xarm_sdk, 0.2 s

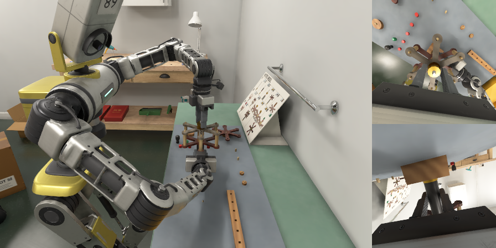R 411 116 844, 0 99 -14, -100 0 0, 29. L 412 117 982, 0 0 -100, 38 -93 0, 36. Base. Camera 383 -717 1386, -3 90 -44, 100 3 0
right.set_servo_cartesian([411.4, 115.7, 844.1, 179.8, 81.7, -90.2])
right.set_gripper_position(222)
left.set_servo_cartesian([411.5, 117.4, 981.5, 180.0, -0.1, 22.2])
left.set_gripper_position(278)
base.move(0.0, 0.0, 0.0)

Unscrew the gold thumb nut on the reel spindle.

right.set_servo_cartesian([411.4, 115.8, 844.1, 180.0, 81.7, -89.9])
right.set_gripper_position(1)
left.set_servo_cartesian([411.5, 117.4, 981.5, 180.0, -0.1, -5.3])
